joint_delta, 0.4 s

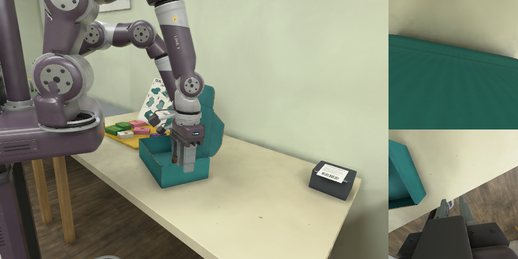R joints 17 11 36 116 0 18 -17, 331 -272 150, 0 0 -100, 0 -100 0, 30. L joints -27 50 24 83 0 23 27, 435 -3 34, 0 0 -100, 0 -100 0, 58. Torso joints 738. Base. Camera 64 -799 451, 46 83 -32, 88 -46 5

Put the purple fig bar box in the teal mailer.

R499500500500499500501500 L518377496586500541491500 B500500500
